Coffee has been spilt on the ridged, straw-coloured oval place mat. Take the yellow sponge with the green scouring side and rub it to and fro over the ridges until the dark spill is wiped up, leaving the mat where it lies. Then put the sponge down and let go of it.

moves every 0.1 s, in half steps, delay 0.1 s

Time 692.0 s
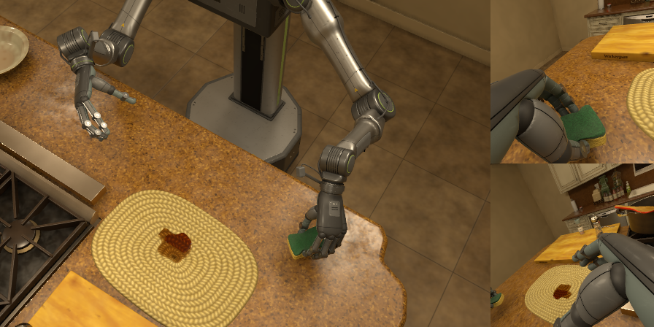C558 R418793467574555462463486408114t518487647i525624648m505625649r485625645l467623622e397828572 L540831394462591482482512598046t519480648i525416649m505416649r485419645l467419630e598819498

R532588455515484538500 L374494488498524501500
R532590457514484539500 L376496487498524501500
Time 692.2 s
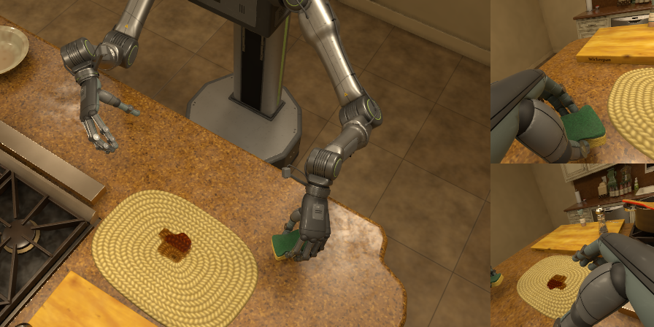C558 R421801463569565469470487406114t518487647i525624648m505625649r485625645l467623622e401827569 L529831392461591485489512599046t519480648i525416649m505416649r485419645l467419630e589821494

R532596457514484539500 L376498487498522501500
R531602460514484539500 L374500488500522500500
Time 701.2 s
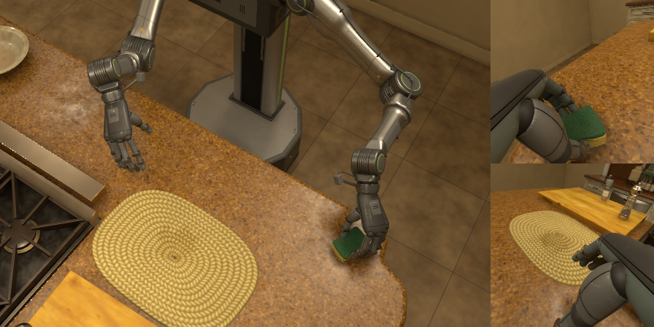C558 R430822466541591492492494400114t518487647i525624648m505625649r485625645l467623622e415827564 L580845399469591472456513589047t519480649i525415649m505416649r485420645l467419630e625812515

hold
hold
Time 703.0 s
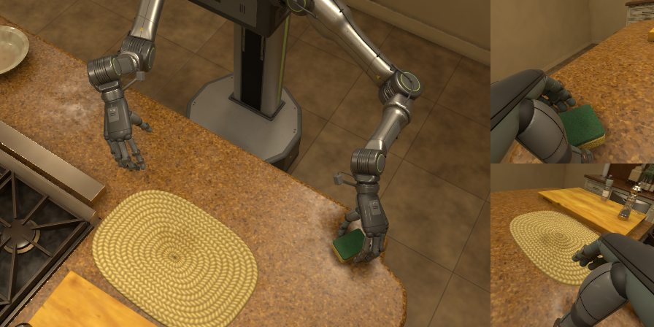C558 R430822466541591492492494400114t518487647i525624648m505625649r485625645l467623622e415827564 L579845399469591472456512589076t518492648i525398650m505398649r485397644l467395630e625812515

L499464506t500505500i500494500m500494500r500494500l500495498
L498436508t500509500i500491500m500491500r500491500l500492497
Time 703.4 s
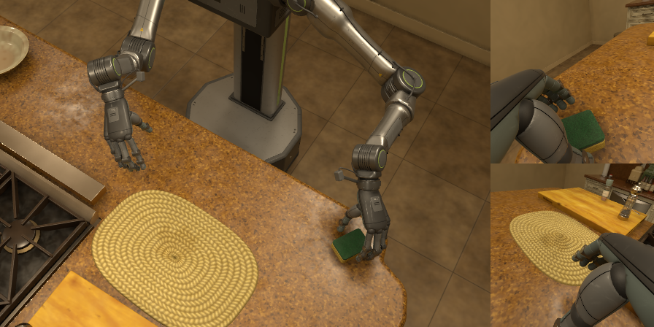C558 R430822466541591492492495400114t518487647i525624648m505625649r485625645l467623622e415827564 L579836400469591472456513589094t518500648i525389650m504389649r485388645l467387627e627806514

L493398540l500496498
L494410545
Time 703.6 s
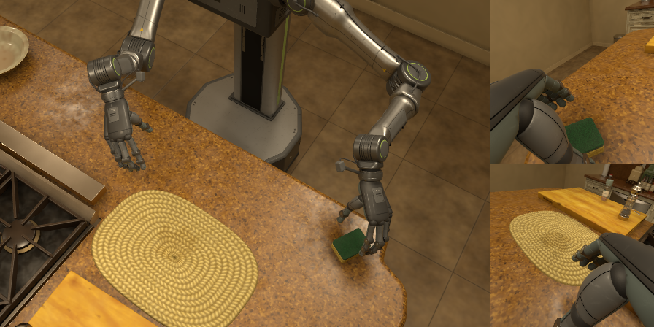C558 R430822466541591492492495400114t518487647i525624648m505625649r485625645l467623622e415827564 L579827403469591472456513589102t518504648i525385650m504385649r485384645l467384626e630797515

L496432544i500499500
L494454535
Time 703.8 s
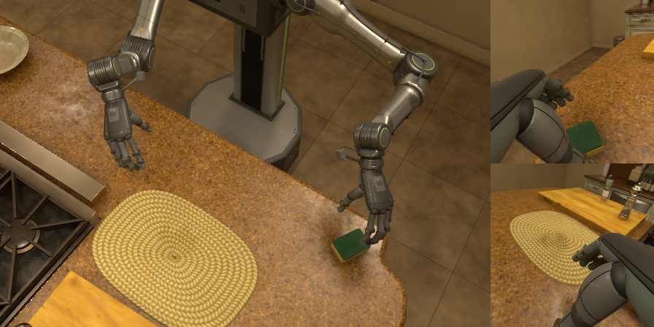C558 R430822466541591492492495400114t518487647i525624648m505625649r485625645l467623622e415827564 L578820407469591471456513589103t518504648i525384650m504384649r485383645l467384625e632789517

L497476521l500501501
L499490510
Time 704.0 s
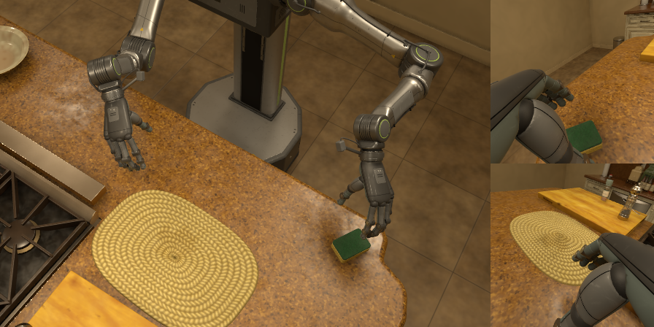C558 R430822466541591492492494400114t518487647i525624648m505625649r485625645l467623622e415827564 L578818409469591472456513589103t518504648i525383650m504384649r485383645l467383625e634785518

Ll500500501
Ll500499500
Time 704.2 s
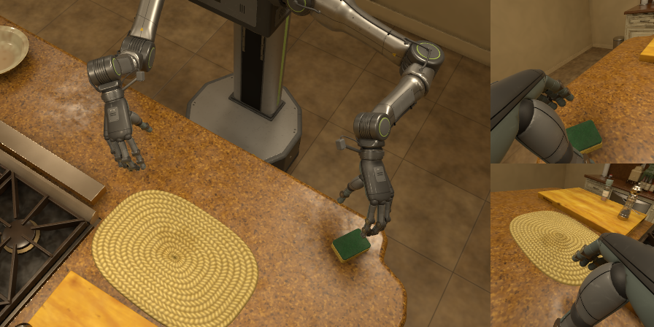C558 R430822466541591492492495400114t518487647i525624648m505625649r485625645l467623622e414827564 L578818409469591472456513589103t518504648i525383650m504384649r485383645l467384626e634785518

hold
hold
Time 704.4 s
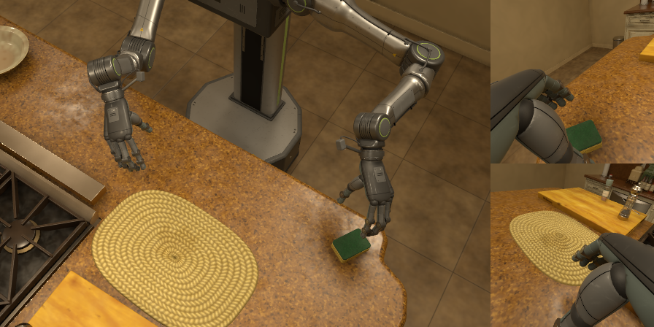C558 R430822466541591492492494400114t518487647i525624648m505625649r485625645l467623622e414827564 L578818409469591472456512589103t518504648i525383650m504384649r485383645l467384626e634785518

hold
L501496504
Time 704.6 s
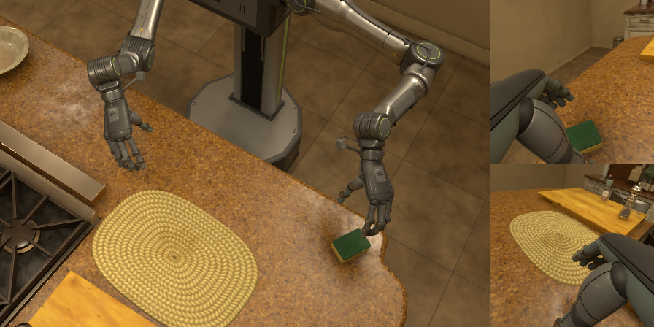C558 R430822466541591492492494400114t518487647i525624648m505625649r485625645l467623622e415827564 L578818409469591472456512589103t518504648i525383650m504384649r485383645l467383626e634785518

L503496505
hold
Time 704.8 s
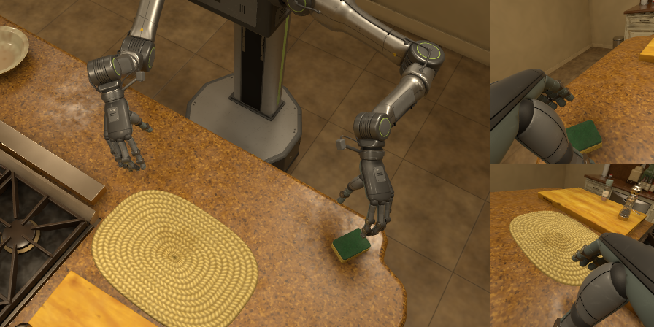C558 R430822466541591492492495400114t518487647i525624648m505625649r485625645l467623622e415827564 L578818409469591472456512589103t518504648i525383650m504384649r485383645l467383626e634785518

hold
hold
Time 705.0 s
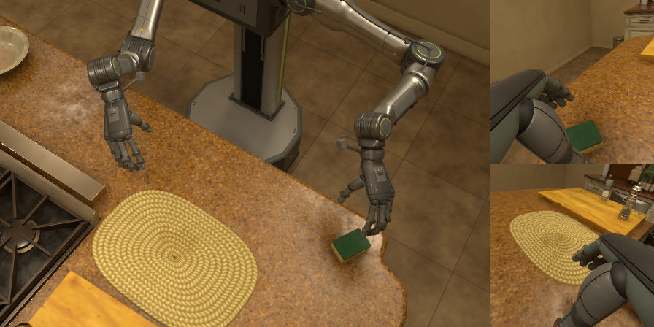C558 R430822466541591492492494400114t518487647i525624648m505625649r485625645l467623622e415827564 L578818409469591472456512589103t518504648i525383650m504384649r485383645l467383626e634784518

hold
hold
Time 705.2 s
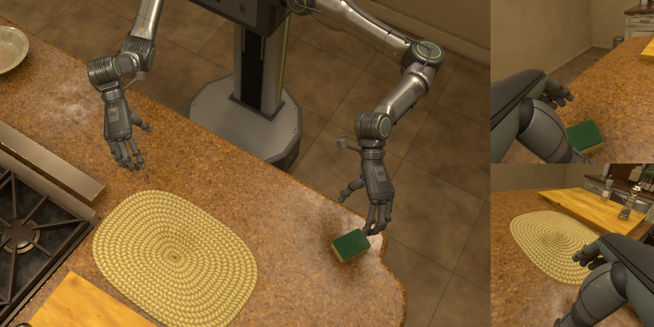C558 R430822466541591492492494400114t518487647i525624648m505625649r485625645l467623622e415827564 L578818409469591472456512589103t518504648i525383650m504384649r485383645l467383626e634784518

hold
hold
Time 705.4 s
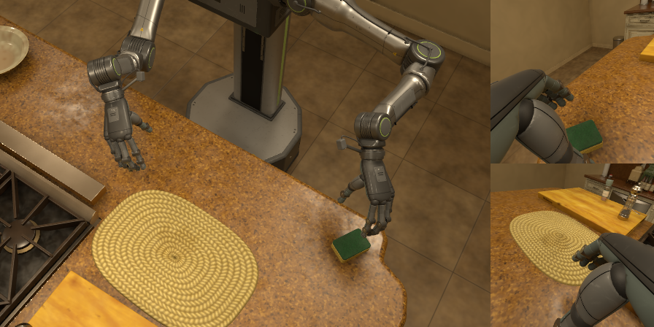C558 R430822466541591492492495400114t518487647i525624648m505625649r485625645l467623622e415827564 L578818409469591472456512589103t518504648i525383650m504384649r485383645l467383626e634784518

hold
hold
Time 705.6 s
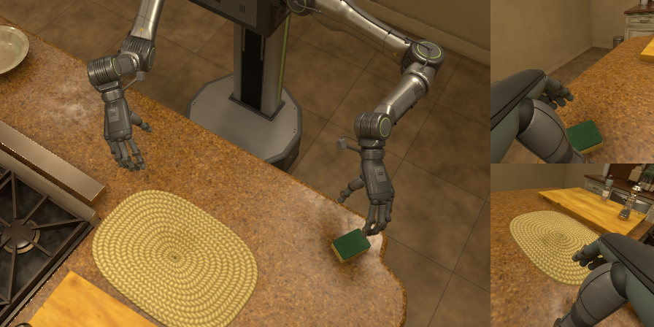C558 R430822466541591492492495400114t518487647i525624648m505625649r485625645l467623622e415827564 L578818409469591472456512589103t518504648i525383650m504384649r485383645l467383626e634784518

hold
hold
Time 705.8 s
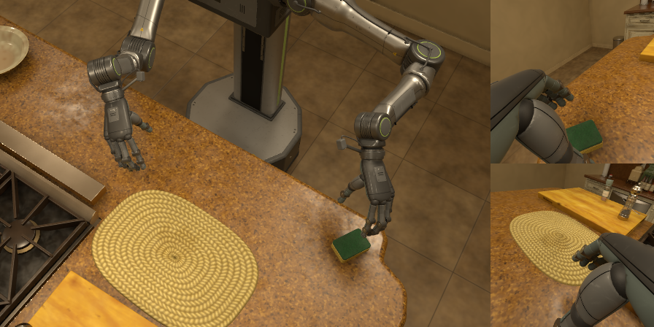C558 R430822466541591492492494400114t518487647i525624648m505625649r485625645l467623622e415827564 L578818409469591472456512589103t518504648i525383650m504384649r485383645l467383626e634784518

hold
hold
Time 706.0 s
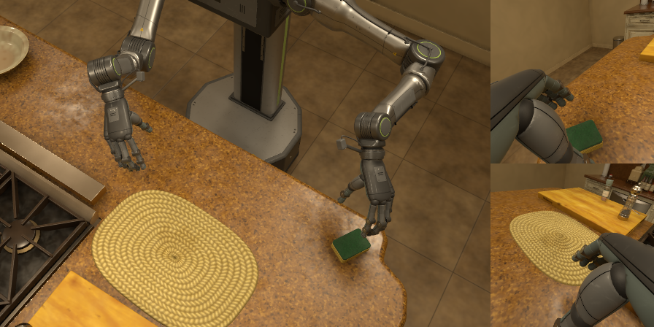C558 R430822466541591492492494400114t518487647i525624648m505625649r485625645l467623622e415827564 L578818409469591472456512589103t518504648i525383650m504384649r485383645l467383626e634784518

hold
hold
